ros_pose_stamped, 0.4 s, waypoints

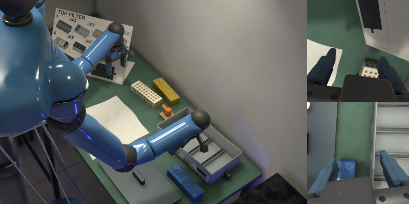R 542 -101 132, -15 31 -94, 89 45 0, 81. L 488 450 125, -1 0 -100, 94 35 -1, 81. Base. Camera -75 -1018 1461, 33 63 -70, 91 -42 5
right_pose: {position: {x: 0.5422, y: -0.1011, z: 0.1320}, orientation: {x: -0.517, y: -0.838, z: -0.094, w: 0.148}}
right_gripper: {position: 0.0810}
left_pose: {position: {x: 0.4881, y: 0.4500, z: 0.1247}, orientation: {x: -0.568, y: -0.823, z: 0.002, w: 0.002}}
left_gripper: {position: 0.0810}
base: {forward: 0.0000, left: 0.0000, turn_left: 0.000}

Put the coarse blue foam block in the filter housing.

right_pose: {position: {x: 0.5411, y: -0.1005, z: 0.1327}, orientation: {x: -0.517, y: -0.838, z: -0.093, w: 0.148}}
left_pose: {position: {x: 0.4870, y: 0.4507, z: 0.1250}, orientation: {x: -0.568, y: -0.823, z: 0.002, w: 0.001}}
base: {forward: 0.0301, left: -0.0220, turn_left: -0.181}
